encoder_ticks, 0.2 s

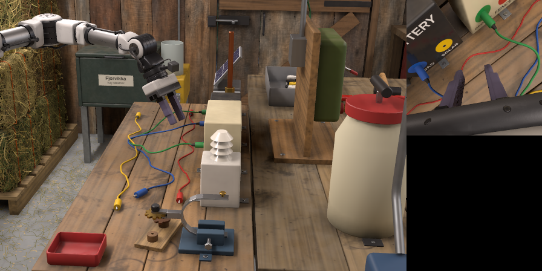R joints -68 93 92 103 -88 -58 -8, 822 87 95, 44 -24 -86, -48 -88 0, 34. Torso joints 684. Camera 917 -1412 605, -1 94 -35, 100 2 1
1276,3104,3090,3221,1043,1392,1963,34,684

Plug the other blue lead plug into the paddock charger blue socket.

1316,3087,3084,3254,1021,1384,2032,34,686
